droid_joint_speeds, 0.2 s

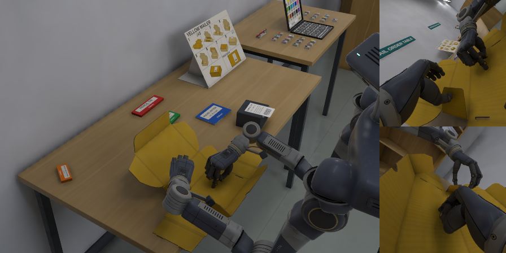R joints -6 22 8 82 57 -84 -71, 503 -22 12, 13 42 -90, 26 86 44, 0, tips 21 44 80, 17 51 125, 6 44 75, -10 40 66, -22 39 60. L joints 8 27 -1 83 68 -75 -80, 576 73 91, 45 -45 -77, -20 79 -58, 52, tips 16 -14 125, 21 -81 125, 4 -81 125, -13 -81 122, -28 -83 109. Torso joints 501. Base. Camera -26 977 1040, 44 -70 -57, -84 -54 1

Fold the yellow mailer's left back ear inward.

[0.00, 0.00, 0.00, 0.00, 0.00, 0.00, 0.00, 1.00, 0.000, 0.000, 0.000, 0.000, 0.000, 0.000, 0.000, 0.000, 0.000, 0.000, 0.000, 0.000, 0.000, 0.000, 0.000, -0.19, 0.06, -0.06, -0.26, -0.02, 0.30, -0.09, 0.46, -0.006, 0.006, 0.000, 0.000, 0.000, 0.000, 0.000, 0.000, 0.000, 0.000, 0.000, 0.000, 0.000, 0.000, 0.000, 0.000, 0.000, 0.000, 0.00]
